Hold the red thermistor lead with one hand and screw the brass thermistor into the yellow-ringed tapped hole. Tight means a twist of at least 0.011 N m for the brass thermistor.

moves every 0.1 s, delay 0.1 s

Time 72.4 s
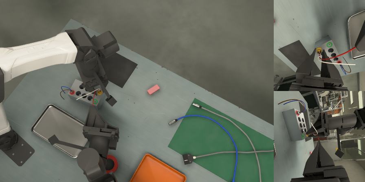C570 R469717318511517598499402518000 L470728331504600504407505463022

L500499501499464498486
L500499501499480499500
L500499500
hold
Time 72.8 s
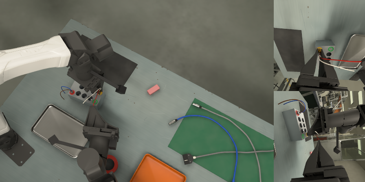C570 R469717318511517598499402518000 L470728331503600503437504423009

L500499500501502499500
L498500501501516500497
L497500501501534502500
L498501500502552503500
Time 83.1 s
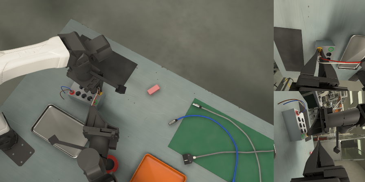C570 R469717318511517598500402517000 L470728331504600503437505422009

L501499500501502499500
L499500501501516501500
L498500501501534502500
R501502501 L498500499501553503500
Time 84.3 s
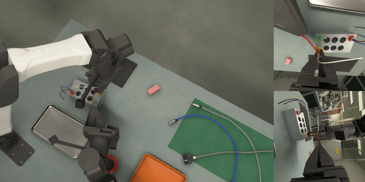C570 R469717319511517598499402518000 L470729331506600504428501570009

L500500501502538502513
L500500501501522501500
hold
hold
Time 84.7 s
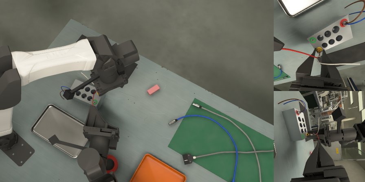C570 R469717319511517598499402518000 L470729331506600503463499593022

L500500500500498501500
L498500500499482500500
L497500500499464500500
L497500501498446499500
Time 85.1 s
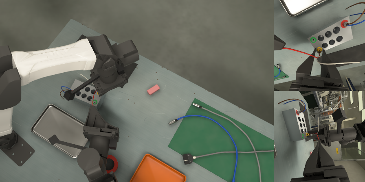C570 R469717319511517598499402518000 L470729332506600504459499591022

L498499502497435498500
L499498501497430497500
L500498501497428497500
L501498500497428497500
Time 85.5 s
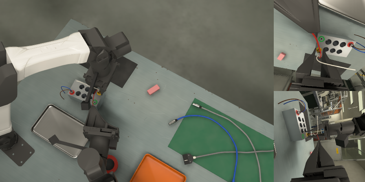C570 R469717319511517598499402518000 L469729332505600504410502544022

L501498500497428498500
L501498499497431498500
L501498499497436497500
L501499500498450497500
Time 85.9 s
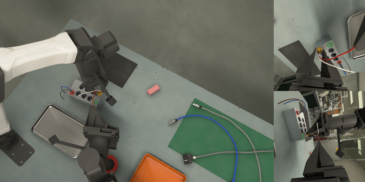C570 R469717319511517598499402518000 L470728331504600504411505454022

L500499501499464498500
L500499501499480499500
L500499501
hold
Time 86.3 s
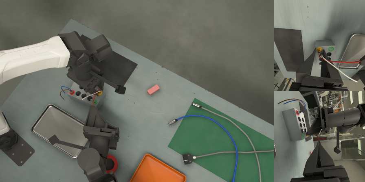C570 R469717319511517598499402518000 L470728331504600503436505423022

hold
L500499499500499499487
hold
hold
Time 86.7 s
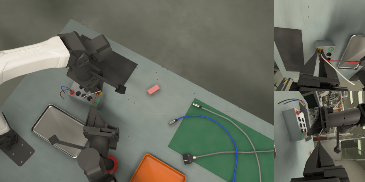C570 R469717319511517598499402518000 L470728331504600503438505422010

L501499499501500500497
hold
hold
L499499501500509500500
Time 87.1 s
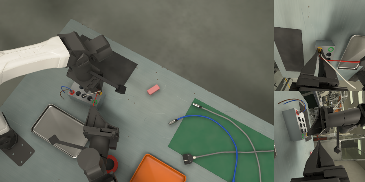C570 R469717319511517598499402518000 L470728331504600504437505422009

L498500502501524501500
L498500501501543503500
L499500500502559503500
L499500499502567503500
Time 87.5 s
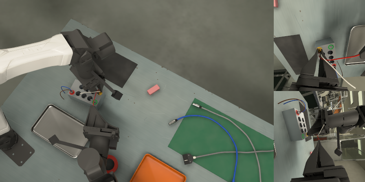C570 R469717319511517598499402518000 L469728331503600504416505446009

L498500500503571503500
L499500500503572503500
R500501501 L499500500503572502500
L499500500502571502500
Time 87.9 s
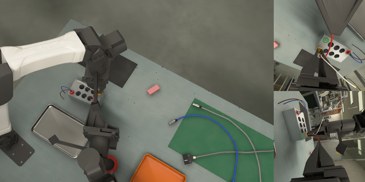C570 R469717319511517598499402518000 L470729331504600504403503526009

R501501501 L499500500502568503500
R501501501 L500500500502559503500
L500500501502545502500
L500500501502530501513
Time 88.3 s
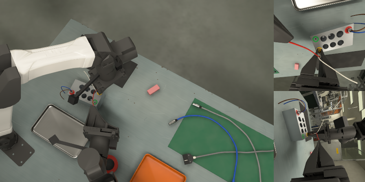C570 R469718319511517598499402518000 L470729331505600503448500585009

hold
hold
hold
L498500500500491500500
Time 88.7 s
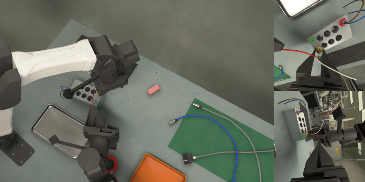C570 R469718319511517598499402518000 L470729331506600504464499593022

L496500500499473500500
L496500500498454499500
L498499502497439498500
L500498502497432497500
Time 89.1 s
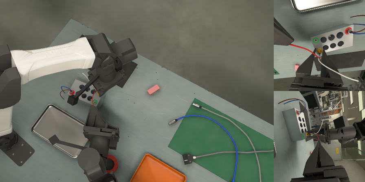C570 R469718319511517598499402518000 L469729331505600504435500576022

L501498501497429497500
L501498500497429498500
L501498500496429498500
L502498500497430497500
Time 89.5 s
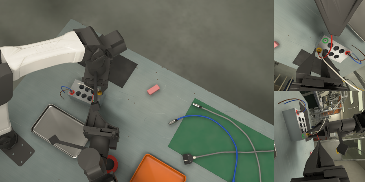C570 R469718319511517598499402518000 L469728331504600504400504503022

L501498500497432497500
L501498499497441497500
L501499500498456498500
L500499501499473499487
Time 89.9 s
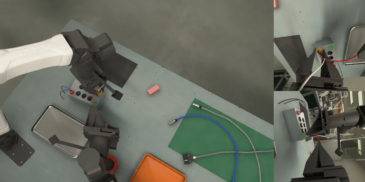C570 R469718319511517598499402518000 L470728331504600503425505434022

hold
hold
L501499500500498499497
hold
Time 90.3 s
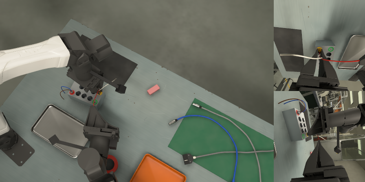C570 R469718319511517598499402518000 L470728331504600503437505422009

hold
L500500500501509500500
L498500501501525501500
L498500500502544502500
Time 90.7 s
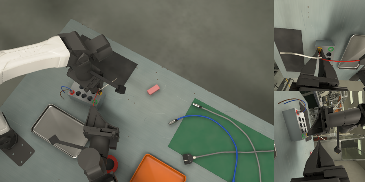C570 R469718319511517598499402518000 L470728331504600503437505423009

L498500499502559503500
L499500499503567503500
L498500500503570503500
L499500500503571503500
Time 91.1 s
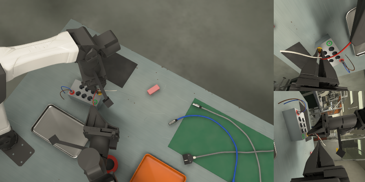C570 R469718319511517598499402518000 L469729331504600504401504483009

L499500500502573503500
L499500500502571503500
L500500500503568503500
L500500500503558502500
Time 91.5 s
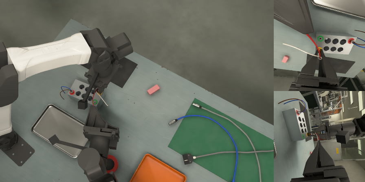C570 R469718319511517598499402518000 L470729331505600504422502563009

L500500500502545502500
L500500500501530501513
L500500500501516501500
R500501501 L499500500
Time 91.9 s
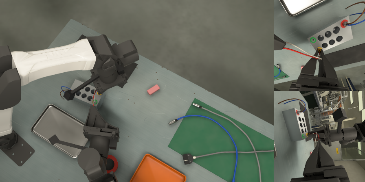C570 R469718319511517598499402518000 L470729331506600504462499593009

hold
hold
hold
hold
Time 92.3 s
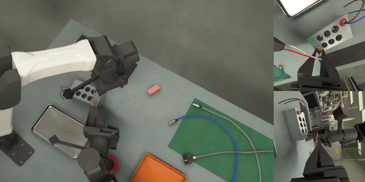C570 R469718319511518598499402518000 L470729331506600504465499593022

hold
L498500500500491501500
L496500501499473500500
L497500501498454499500
L497500502497439498500
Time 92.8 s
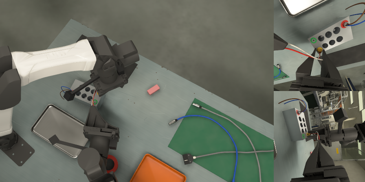C570 R469718319511518598499402518000 L470729331506600504455499589022

L499499501497432498500
L500498501497429497500
L501497500497429497500
L501498500497428497500
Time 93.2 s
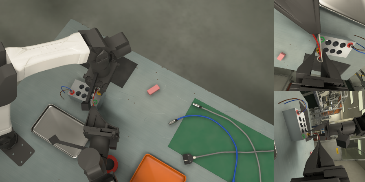C570 R469718319511518598499402518000 L469729331504600504406503534022

L501498500496429497500
L501498500496433497500
L501498500497443498500
L501499500498457499500
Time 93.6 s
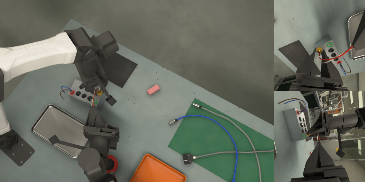C570 R469718319511518598499402518000 L470728331504600503412505453022

L500499501499473499487
L500500500500486499500
hold
L501500499500498499497
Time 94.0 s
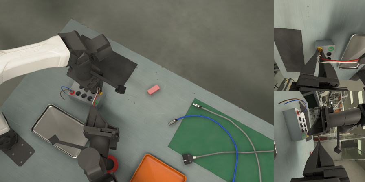C570 R469718319511518598499402518000 L470728331504600503437505423010

hold
hold
L499500500501509500500
L498500501501525501500
